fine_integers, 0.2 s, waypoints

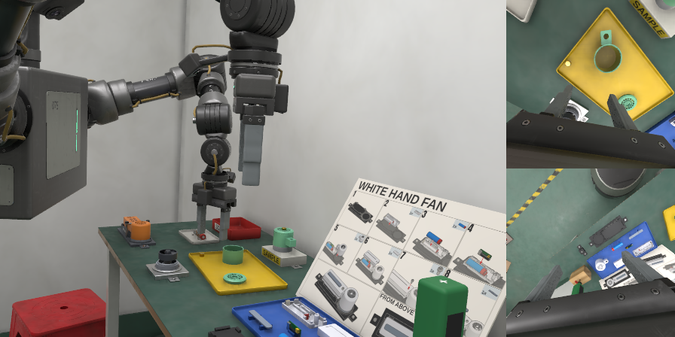R 496 -394 331, 0 0 -100, 0 100 0, 110. L 451 155 90, 0 0 -100, 74 -67 0, 65. Camera 454 -1014 414, 8 99 -13, 100 -7 6
49591,-39351,33072,4,31414,1,11000,45067,15450,9044,-28700,-12758,15,6507

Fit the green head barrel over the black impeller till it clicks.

49583,-39367,33058,16,31417,2,11000,49114,17827,8571,-28703,-12785,-69,6507
